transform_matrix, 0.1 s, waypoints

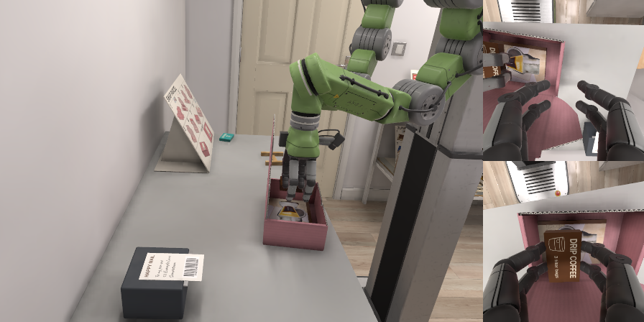R 357 154 105, 0 -2 -100, 12 99 -2, 47, tips 19 -32 146, 18 32 146, -18 32 146, -18 -32 146. L 399 317 170, 0 0 -100, 0 100 0, 41, tips 19 29 147, 18 -29 147, -18 -29 146, -18 29 147. Base. Camera 565 1025 543, -5 -92 -40, -100 3 6
right matrix: -0.992 0.125 0.003 0.357 0.125 0.992 -0.018 0.154 -0.005 -0.018 -1.000 0.105; gripper: 0.047; thumb: 0.019 -0.032 0.146; index: 0.018 0.032 0.146; middle: -0.018 0.032 0.146; ring: -0.018 -0.032 0.146
left matrix: -1.000 0.005 -0.001 0.399 0.005 1.000 0.001 0.317 0.001 0.001 -1.000 0.170; gripper: 0.041; thumb: 0.019 0.029 0.147; index: 0.018 -0.029 0.147; middle: -0.018 -0.029 0.146; ring: -0.018 0.029 0.147
base: 0.000 0.000 0.000

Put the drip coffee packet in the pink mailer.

right matrix: -0.992 0.124 0.004 0.357 0.124 0.992 -0.006 0.172 -0.004 -0.006 -1.000 0.106; gripper: 0.032; thumb: 0.019 -0.005 0.137; index: 0.018 -0.007 0.131; middle: -0.018 -0.006 0.131; ring: -0.018 0.006 0.131
left matrix: -1.000 0.005 -0.003 0.398 0.005 1.000 -0.008 0.317 0.003 -0.008 -1.000 0.170; thumb: 0.018 0.028 0.146; index: 0.018 -0.028 0.146; middle: -0.018 -0.028 0.145; ring: -0.018 0.028 0.146
